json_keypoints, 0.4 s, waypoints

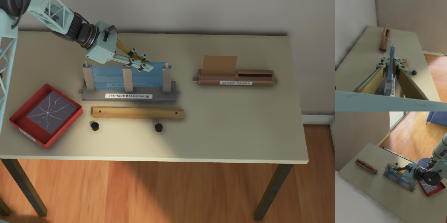R 764 -446 189, 0 -79 -62, -100 -1 0, 10. Camera -313 -532 1614, 52 0 -85, 2 -100 1
{"arm": {"points": [763.6, -351.2, 263.5, 779.2, -445.4, 189.3, 749.1, -445.6, 189.4]}}

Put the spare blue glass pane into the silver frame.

{"arm": {"points": [762.5, -352.4, 237.7, 776.2, -445.8, 162.5, 749.7, -446.0, 162.6]}}
